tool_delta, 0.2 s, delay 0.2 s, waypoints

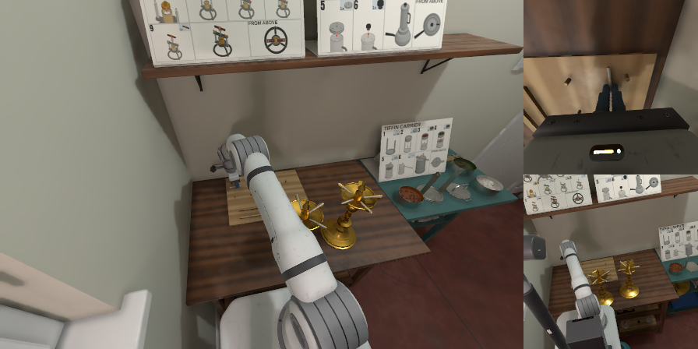R -129 800 722, 12 99 2, -24 1 97, 4. Base. Camera 823, 0 71 71, 100 0 0

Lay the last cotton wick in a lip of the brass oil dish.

R496499481500500502496 B500500500
